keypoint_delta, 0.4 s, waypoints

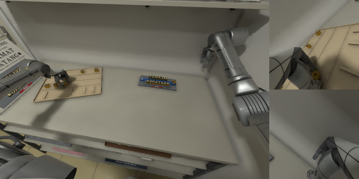R 445 405 643, 0 100 0, 9 0 100, 21, tips 14 25 134, 16 77 135, 7 47 80, -11 43 71. L -497 550 608, 0 100 0, -37 0 -93, 18, tips 15 -27 134, 16 -75 136, 7 -48 80, -11 -44 71. Base. Head 18 45. Camera 1372, 0 71 70, 100 0 0

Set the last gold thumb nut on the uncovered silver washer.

R500500500500500505499500496t500502499i501496499m499500500r500500499 L500500500503500509496500491t501494500i500508500m500500500r500500500 B500500500
